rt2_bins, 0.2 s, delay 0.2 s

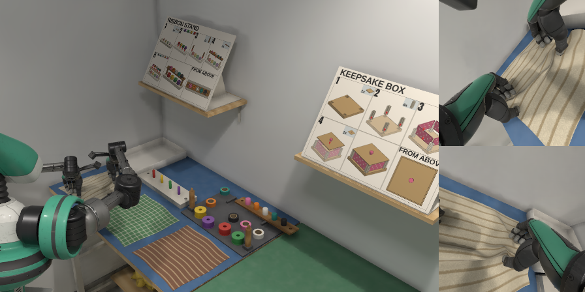R 753 -148 17, -5 -1 -100, 89 45 -4, 44, tips 15 18 124, 21 77 125, 4 76 125, -12 76 122, -28 78 109. L 624 -36 15, 1 0 -100, -91 -42 0, 28, tips 15 -26 124, 21 -68 125, 4 -69 125, -12 -69 122, -28 -71 109. Base. Camera -1042 -759 1165, 88 7 -47, 8 -100 1

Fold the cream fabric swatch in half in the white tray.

0 126 127 128 128 128 128 186 128 128 128 128 132 128 128 129 127 128 128 128 128 127 128 128 128 128 128 128 128 181 128 128 128 128 128 128 128 128 128 128 128 128 128 128 128 128 128 128
